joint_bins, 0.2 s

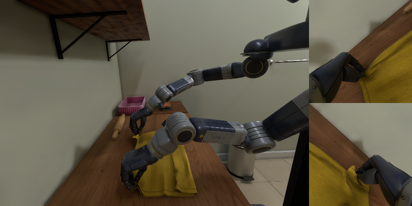R joints 32 79 -97 75 45 -45 52, 662 -123 63, 17 2 -99, 97 18 17, 0, tips 14 45 124, 22 52 126, 1 51 126, -12 46 122, -27 49 109. L joints -44 43 60 83 -23 -61 -20, 628 150 38, 17 0 -99, -99 -1 -17, 0, tips 15 -39 125, 21 -52 126, 6 -51 126, -12 -47 122, -28 -49 109. Torso joints 515. Base. Camera 521 521 394, 7 -96 -27, -100 -6 -5

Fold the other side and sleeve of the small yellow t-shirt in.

138 121 129 155 97 109 160 0 128 128 128 128 128 128 128 128 128 128 128 128 128 128 128 121 119 131 139 136 131 128 0 128 128 128 128 128 128 128 128 128 128 128 128 128 128 128 128 128 128 128
